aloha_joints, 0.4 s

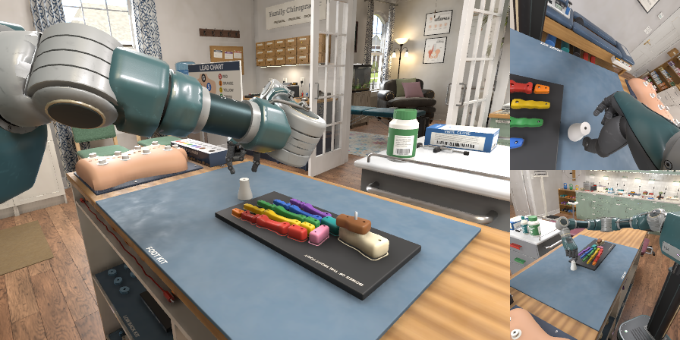R joints 52 57 -39 72 103 -101 -89, 511 -344 101, 0 0 -100, -17 98 0, 29, tips 15 16 124, 15 77 125, 6 44 74, -10 41 66, -22 39 60. Torso joints 721. Base. Camera -339 -373 362, 95 0 -30, -2 -100 -4
[0.906, 0.995, -0.680, 1.256, 1.797, -1.770, -1.554, 0.30, 0.015, 0.016, 0.124, 0.015, 0.077, 0.125, 0.006, 0.044, 0.074, -0.010, 0.041, 0.066, -0.022, 0.039, 0.060, 0.721, 0.000, 0.000, 0.000]

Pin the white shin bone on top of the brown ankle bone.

[0.897, 0.993, -0.680, 1.254, 1.794, -1.761, -1.564, 0.30, 0.015, 0.016, 0.124, 0.015, 0.077, 0.125, 0.007, 0.044, 0.074, -0.010, 0.041, 0.065, -0.021, 0.040, 0.059, 0.721, 0.000, 0.000, 0.000]
